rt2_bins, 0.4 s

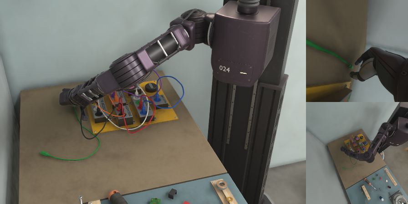R 248 -582 18, -74 -26 -62, 36 -93 -5, 13, tips 12 21 104, 13 57 105, 6 36 62, -8 34 55, -18 32 50. Base. Camera 1184 294 829, -73 -41 -55, -48 88 -1

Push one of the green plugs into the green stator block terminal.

0 128 128 121 128 128 129 212 128 128 128 128 128 128 128 128 128 128 128 128 128 128 128 128 128 128
